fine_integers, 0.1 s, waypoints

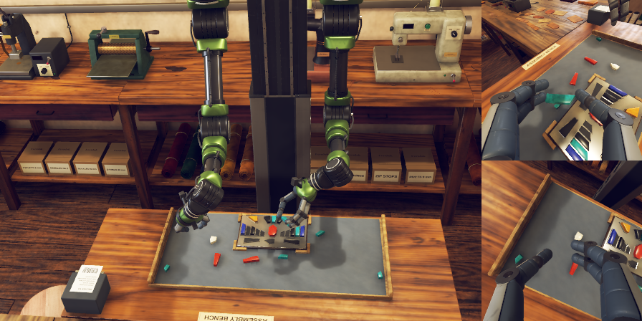R 557 -268 1025, -48 -11 -87, -47 87 15, 28, tips 0 -23 146, 12 22 147, -12 22 146. L 515 41 1030, 57 -58 -58, -78 -61 -16, 42, tips 0 30 145, 12 -28 146, -12 -31 147. Base. Camera 1913 122 2356, -78 -12 -61, -10 99 -7
55659,-26842,102462,6982,-25361,-343,2821,0,-2305,14553,1151,2233,14653,-1151,2219,14623,51462,4082,103047,22632,-12168,12715,4162,0,2953,14531,1151,-2779,14594,-1152,-3059,14657,0,0,0

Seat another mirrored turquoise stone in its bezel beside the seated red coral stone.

59719,-33397,104560,8962,-22877,572,2840,0,-2312,14549,1152,2179,14647,-1152,2268,14607,46194,-5001,105595,18757,-15699,11119,2664,0,2700,14487,1151,-2826,14588,-1151,-2595,14576,-50,52,1
